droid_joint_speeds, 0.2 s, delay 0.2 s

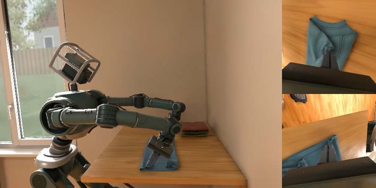R joints 97 27 -115 67 -57 99 -55, 466 -201 25, -53 0 -85, -85 1 53, 3. L joints 88 11 -94 47 106 -106 -53, 527 114 38, -42 0 -91, 91 1 -42, 2. Torso joints 265. Base. Camera 587 -1124 451, -15 98 -11, 99 15 -6

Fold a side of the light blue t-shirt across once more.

[0.05, 0.07, 0.01, 0.14, -0.06, -0.11, 0.05, 0.95, 0.02, -0.06, 0.00, -0.13, -0.09, 0.06, -0.09, 1.00, 0.000, 0.000, 0.000, 0.00]
